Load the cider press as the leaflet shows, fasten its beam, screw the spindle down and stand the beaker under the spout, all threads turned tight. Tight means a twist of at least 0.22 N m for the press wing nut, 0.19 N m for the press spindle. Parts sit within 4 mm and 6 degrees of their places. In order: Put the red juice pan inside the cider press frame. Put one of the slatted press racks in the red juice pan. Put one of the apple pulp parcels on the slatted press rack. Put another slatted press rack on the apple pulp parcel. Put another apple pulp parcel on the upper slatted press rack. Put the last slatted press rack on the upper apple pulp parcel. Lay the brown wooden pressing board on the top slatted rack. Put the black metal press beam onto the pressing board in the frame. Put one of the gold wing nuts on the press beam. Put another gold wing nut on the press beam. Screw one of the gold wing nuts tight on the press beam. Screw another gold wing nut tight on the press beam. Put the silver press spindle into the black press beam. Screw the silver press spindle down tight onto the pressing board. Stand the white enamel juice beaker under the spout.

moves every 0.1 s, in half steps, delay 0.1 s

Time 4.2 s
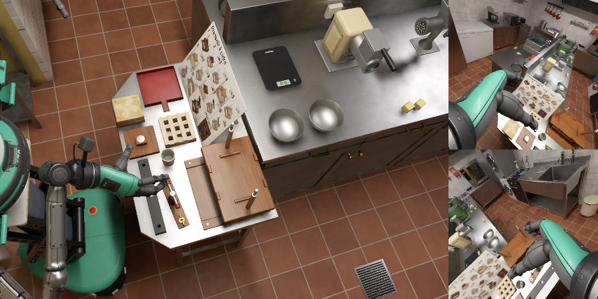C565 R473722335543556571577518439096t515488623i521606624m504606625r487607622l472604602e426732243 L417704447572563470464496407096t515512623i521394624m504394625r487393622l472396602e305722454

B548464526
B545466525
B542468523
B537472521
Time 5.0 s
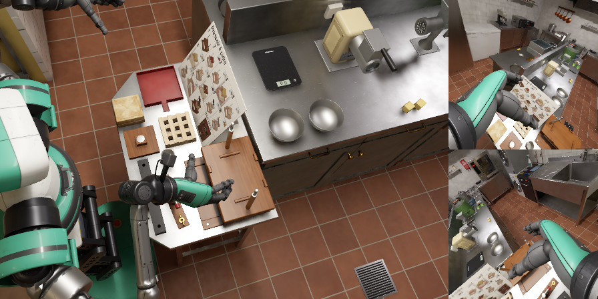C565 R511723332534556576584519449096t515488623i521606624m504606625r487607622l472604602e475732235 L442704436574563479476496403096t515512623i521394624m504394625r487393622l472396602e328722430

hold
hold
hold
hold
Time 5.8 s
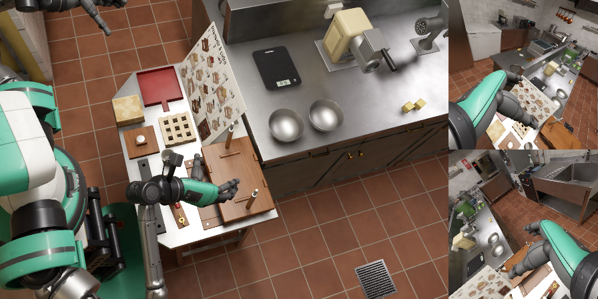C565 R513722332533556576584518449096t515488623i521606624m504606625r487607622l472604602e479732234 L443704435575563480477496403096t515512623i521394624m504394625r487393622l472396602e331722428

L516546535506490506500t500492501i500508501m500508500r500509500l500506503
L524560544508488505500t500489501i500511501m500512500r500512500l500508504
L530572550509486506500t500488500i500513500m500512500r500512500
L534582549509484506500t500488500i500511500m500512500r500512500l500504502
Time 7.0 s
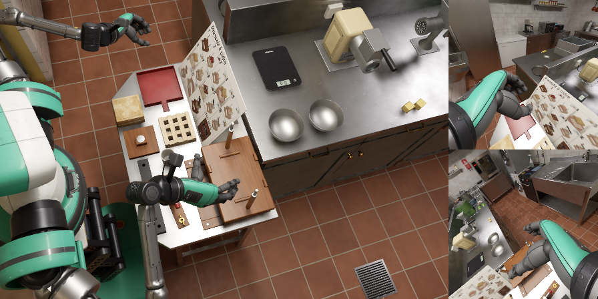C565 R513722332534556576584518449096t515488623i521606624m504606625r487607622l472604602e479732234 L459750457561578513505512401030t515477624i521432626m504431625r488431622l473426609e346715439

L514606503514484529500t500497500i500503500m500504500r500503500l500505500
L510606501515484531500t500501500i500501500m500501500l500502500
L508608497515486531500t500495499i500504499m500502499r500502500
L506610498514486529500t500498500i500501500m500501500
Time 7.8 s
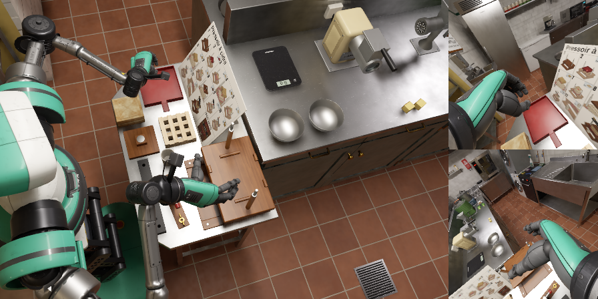C565 R513722332533556576584518449096t515488623i521606624m504606625r487607622l472604602e479732234 L461795459521590538515536408013t515467623i521440625m504438625r488437622l472435609e377748450

L499608498513490523500
L497610499511492521500
L496606501510492520500
L497598502509492518500
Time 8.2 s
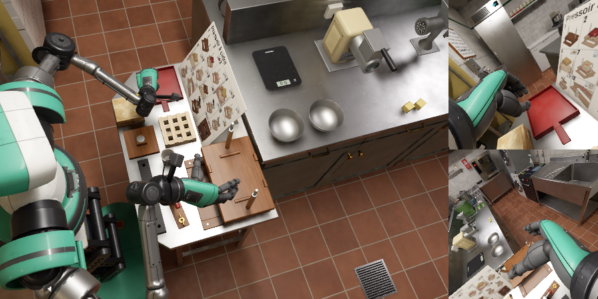C565 R513722332534556576584518449096t515488623i521606624m504606625r487607622l472604602e479732234 L460817459503588547514547413016t515469624i521438625m504437625r488437622l472435609e387762446

L497588499506494513500
L498574501505496508500
L498554501
L498536501
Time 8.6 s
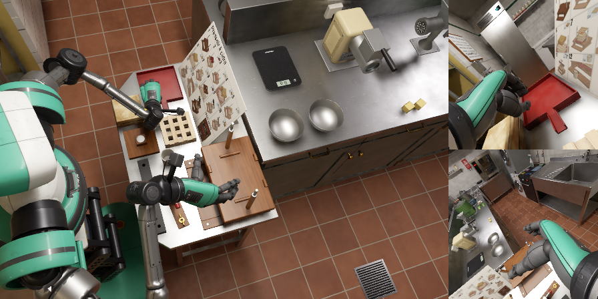C565 R513722332533556576584518449096t515488623i521606624m504606625r487607622l472604602e479732234 L459835459492585552513552416016t515469624i521438625m504437625r488437622l472435609e393772440

L499518498
hold
L500500500
hold
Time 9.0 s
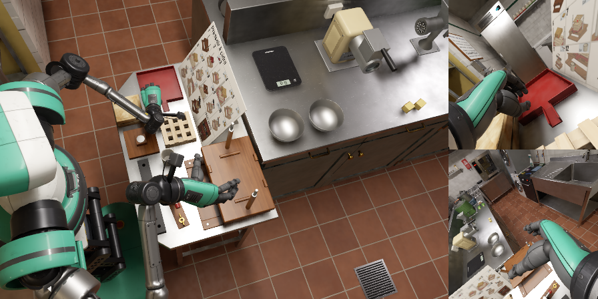C565 R513722332533556576584518449096t515488623i521606624m504606625r487607622l472604602e479732234 L459840459492585552513553416016t515469624i521438625m504437625r488437622l472435609e394775439

hold
L502512496
L507526493
L508538490e519516485
L507542493
L506540494
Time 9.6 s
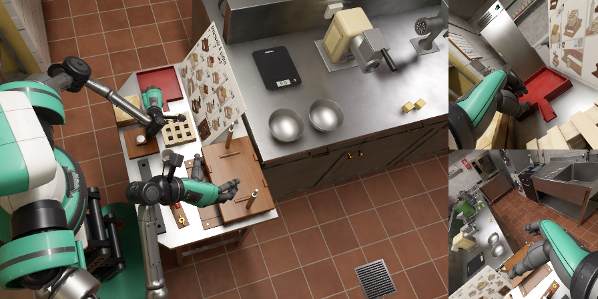C565 R513722332534556576584518449096t515488623i521606624m504606625r487607622l472604602e479732234 L460844458492585552513553416016t515469624i521438625m504437625r488437622l472435609e396777437

L502534496
L500524500
L500516500
L499510498t500501501
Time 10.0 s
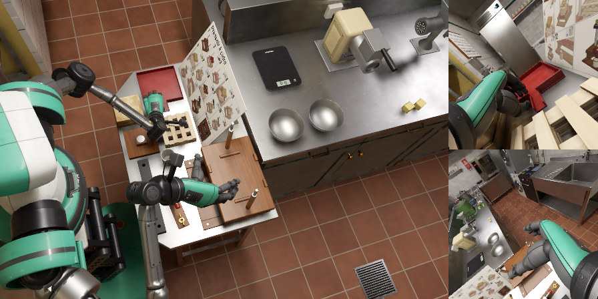C565 R513722332533556576584518449096t515488623i521606624m504606625r487607622l472604602e479732234 L460851458492585553513553416015t515468624i521438625m504437625r488437622l472435609e398780434

L498508501
Lt500505502
Lt499504502i500502500m500503500r500503500l500503500
Lt500500501i500504500m500505500r500505500l500505500
Li500504500r500505500l500505500
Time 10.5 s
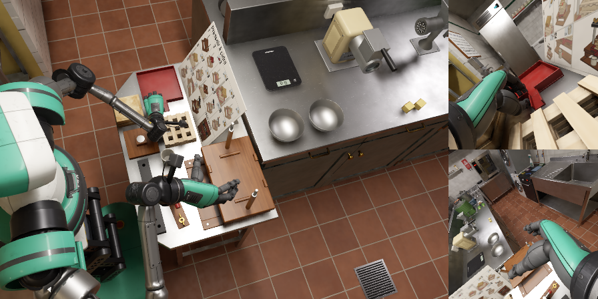C565 R513722332533556576584518449096t515488623i521606624m504606625r487607622l472604602e479732234 L461852457492585552513553416010t515463623i521438625m504438625r488438622l472435609e399780433

Lt500499501i500505500m500505500r500505500l500505500
Li500505500m500505500r500505500l500505500
Lt499505501i500500499m500505500r500505500l500505500
Li500499500m500505500r500505500l500505500
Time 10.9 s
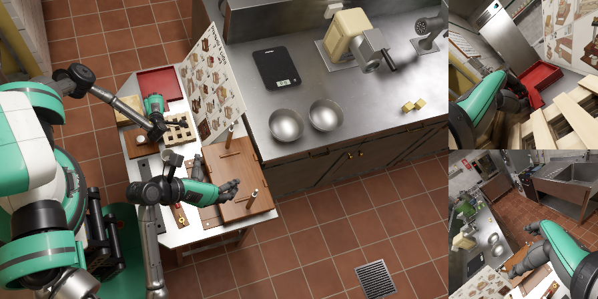C565 R513722332533556576584518449096t515488623i521606624m504606625r487607622l472604602e479732234 L461852457492585552513553416002t516460624i521442626m504444625r488444622l472442609e399780433

Lt500497499i500506498m500501499r500505500l500505500
Lt501485495i499512497m500503498r500503499
Lt503474489i499517494m500506496r501505498l501502499
Lt503472486i499516493m501507496r501506497l502503499
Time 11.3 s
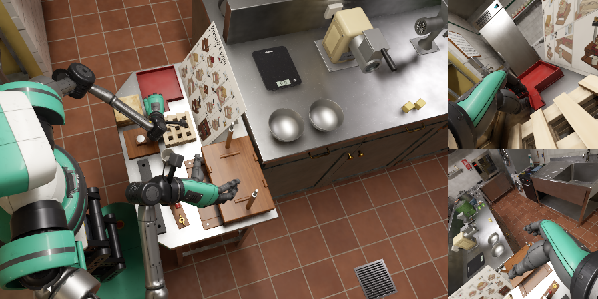C565 R513722332533556576584518449096t515488623i521606624m504606625r487607622l472604602e479732234 L460852458492585552513553416000t516460623i521444625m504446625r487448623l472447610e399780433

Lt503473487i499517493m501507496r501505498
Ll501503499
L500500500
L500496500r501506497
L500488500
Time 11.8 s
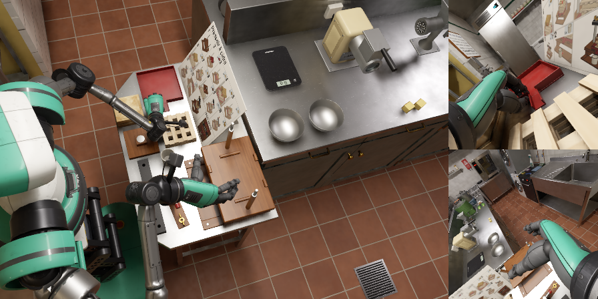C565 R513722332533556576584518449096t515488623i521606624m504606625r487607622l472604602e479732234 L460852457492585552512553416000t517458623i523444626m505447625r487448622l472447609e398780434

L500480500
L500472500
L500468500
L500468500503500501500
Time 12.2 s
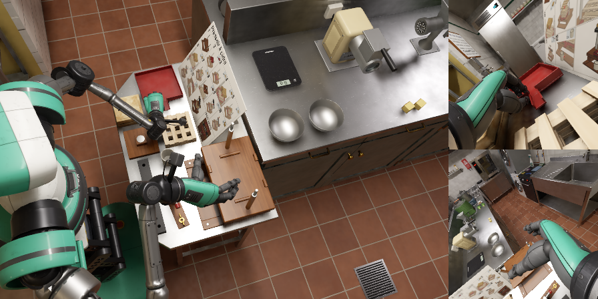C565 R514722332533556576584518449096t515488623i521606624m504606625r487607622l472604602e479732234 L460849457492585551513552416000t517459623i523444626m505447625r487449622l473448609e398779435

L499472498t501474487i497519492m500506497r501503498
L499484498
L500492500
hold
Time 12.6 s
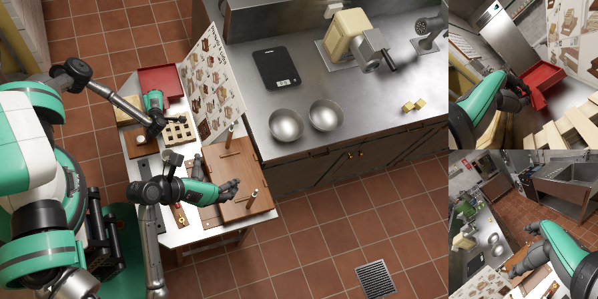C565 R513722332533556576584518449096t515488623i521606624m504606625r487607622l472604602e479732234 L460845457492585552512552416000t519461624i529447625m504448625r488448622l473448609e397777436

hold
hold
L501476497t498472487i491516492m500504498l501501500
L500454493504502499500
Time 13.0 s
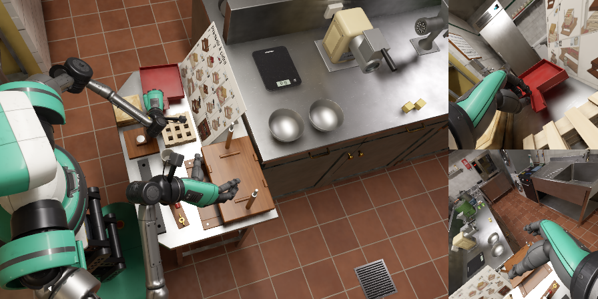C565 R513722332533556576584518449096t515488623i521606624m504606625r487607622l472604602e479732234 L460845457492585552512552416000t519461624i529447625m504448625r488448622l473448609e397777436

L503430486503508498500t498471486i491518491
L504418473502514499500e484462527
L509416456502524499500e486462526
L516422437502530499500i500517493m501506497e490470518
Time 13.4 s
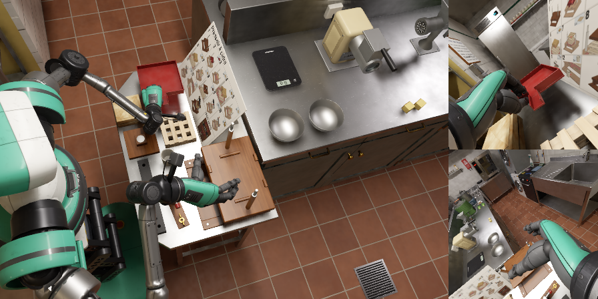C565 R513722332533556576584518449096t515488623i521606624m504606625r487607622l472604602e479732234 L461831454496585552507552415000t515460623i519444626m504447625r488448622l474448609e394772440

L524430423502536499500e495484510
L531432415500536500500e494506499
L534432416500534500500t502473487i497519491m500505497l499501499e489534483
L534428420501532497500e491542475
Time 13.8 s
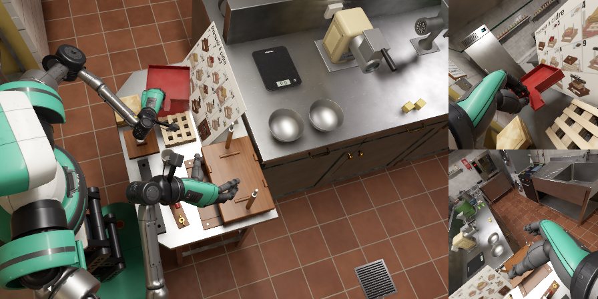C565 R513723332533556576584518449096t515488623i521606624m504606625r487607622l472604602e479732234 L467817438509586551486551415000t516460623i523444626m505447625r488448622l475447609e392769443

L535420425501530497500e500540474
L535416429501528497500t503473487i503517493l499500500e511538473
L536414434501526497500e521538470
L537412436502526496500i502518492l498499501e530536466
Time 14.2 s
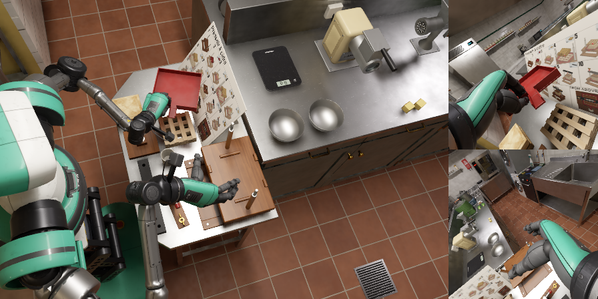C565 R513722332533556576584518449096t515488623i521606624m504606625r487607622l472604602e479732234 L475801423520586546470550419000t515459623i520444626m504447625r488449621l473448609e392777437

L538410437502524496500i498519491e540532462
L539410439501524497500e549530458
L540410441501524497500i501518492l500502499e557524456
L542410439501526497500e564516456
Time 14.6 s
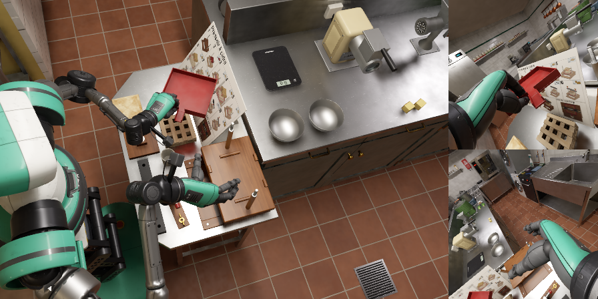C565 R513722332533556576584518449096t515488623i521606624m504606625r487607622l472604602e479732234 L483783411529586541457550425000t515459623i516444625m504447625r488450621l472447609e400784430

L543412438501526497500e571504459
L546414439501528497500i500519492r500502499e574492464
L551422436501530497500e573482469
L555432433501532497500e567478471
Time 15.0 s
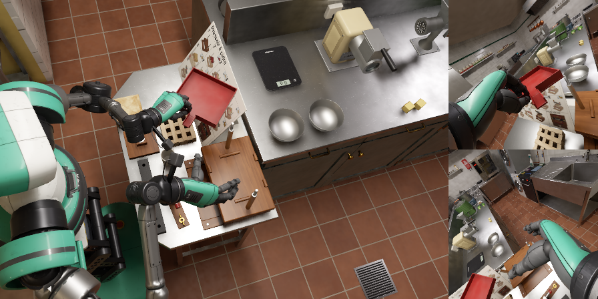C565 R513722332533556576584518449096t515488623i521606624m504606625r487607622l472604602e479732234 L493766398536586535444550434000t518459623i524444626m504447625r488450621l472447609e415785421

L560454430499534496500t498474487i494520491m500504498l501502500e551484472
L562480431499536496500e532494477
L560516435499536496500e505508485
L556548442499534496500t499474487l502503499e482518495
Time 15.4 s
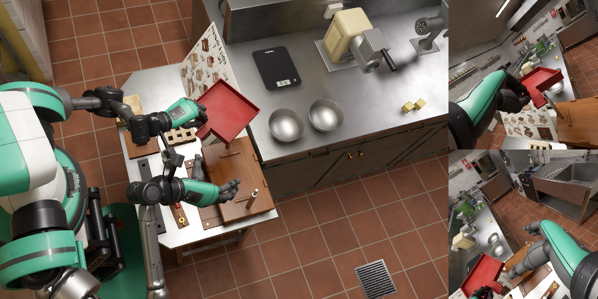C565 R514722332533556576584518449096t515488623i521606624m504606625r487607622l472604602e479732234 L505758384544586525430550449000t517459623i521443626m504447625r488450621l472448609e426782414

L546578453499530496500e463526505
L538598463498526497500e453530512
L529608474498522497500e448530515
L523612480498518497500e447526513
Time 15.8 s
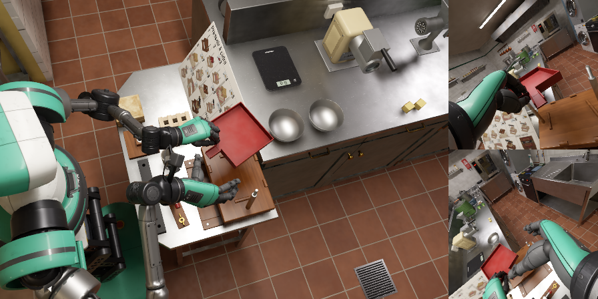C565 R513723332533556576584518449096t515488623i521606624m504606625r487607622l472604602e479732234 L515774374549586515422550463000t517458623i521443626m504447625r488450621l472448609e422786414

L516614485499516496500e448522512
L511616488499514496500e452520510
L508618490499512498500e457520507
L507616493497510499500t500473487i499518492m500503499r500500501l499500500e462518501
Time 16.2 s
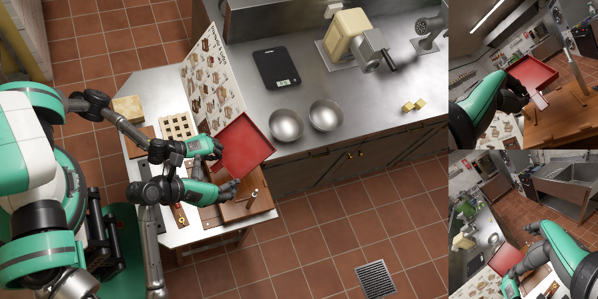C565 R513722332533556576584518449096t515488623i521606624m504606625r487607622l472604602e479732234 L519796371552585510420552472000t516459623i520446625m504448624r488451620l474450609e413790416

L508608497496508501500e469516496
L504596499497506499500t500474487r500502499l501503499e474514493
L499574498i500523489r500502499l502504499e482512490
L496558498
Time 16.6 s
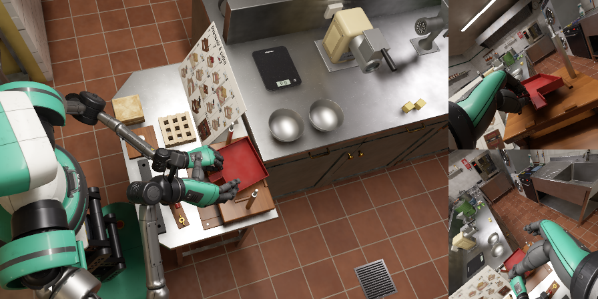C565 R514722332533556576584518449096t515488623i521606624m504606625r487607622l472604602e479732234 L520818370551586505418551475000t515459623i520442626m504447625r488450621l472448609e407793414

L497538499
L500520500t502474487i502520491l502501499
L500508500
hold
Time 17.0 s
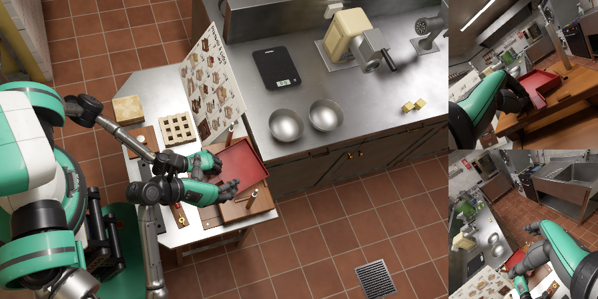C565 R513722332533556576584518449096t515488623i521606624m504606625r487607622l472604602e479732234 L520825370552585505418551475000t514458623i519444626m504447625r487450621l473450609e406795413

hold
hold
hold
L497498499496508498500r500500501
L496500501491516494500
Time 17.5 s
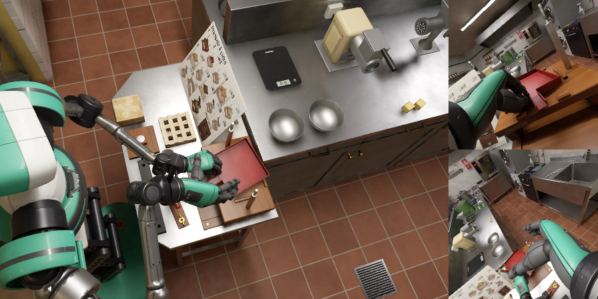C565 R513722332533556576584518449096t515488623i521606624m504606625r487607622l472604602e479732234 L520825370552585505418551475000t515458623i520444626m504447625r488450621l474450609e405795413

L494502502487524492500i500521491r501502499l499499500
L492504503485528491500r501504498
L492506503486528493500
L492510503486524493500t501476488i503522490r500501500
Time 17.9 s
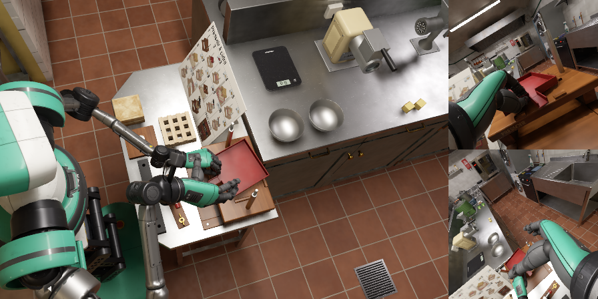C565 R513722332533556576584518449096t515488623i521606624m504606625r487607622l472604602e479732234 L519826370556582488417553483000t515457623i516442626m504448625r488452620l473449608e402793418

L494512502490518495500
L496516501493510497500
L499512498496506498500
L499514498t500482492i503519492m500502499
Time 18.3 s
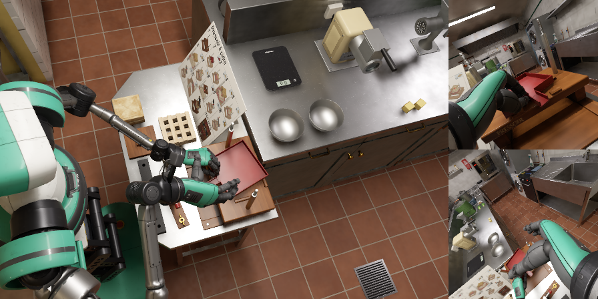C565 R513722332533556576584518449096t515488623i521606624m504606625r487607622l472604602e479732234 L518828369556580477417555488000t516457623i516442626m504449625r488453620l473449608e399791421

L502516499500500500500t500494498i502506498m500501500
Lt500501500i500499500m500499500
Lt500502500m500498500r500498500l500498500
Lt500502500i499499500m500498500r500497500l500497500
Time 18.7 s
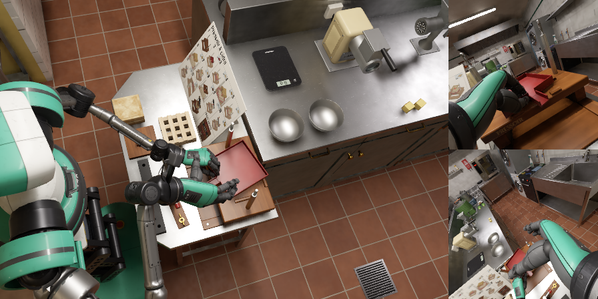C565 R513722332534556576584518449096t515488623i521606624m504606625r487607622l472604602e479732234 L518828369557579477418556489000t516458623i516440626m504448625r488453619l473449608e398792421

L502514499t500502500i499499500m500497500r500497501l500496500
Lt499505500i500497499m500494500r500492502l499494500
Lt499507501i502498499m500494500r500491502l499493500
Li503500499m500495500r500490502l500492501
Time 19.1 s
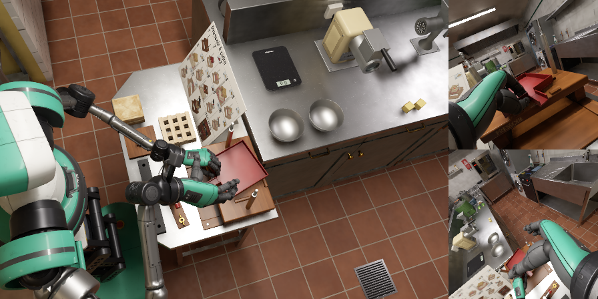C565 R513722332534556576584518449096t515488623i521606624m504606625r487607622l472604602e479732234 L518829369557579477418556489006t516462623i516438626m504443625r489449619l472443608e398792421

Lm500497501r499489502
Li503502500r499488502
Lr498490502
Li502501500r499499501
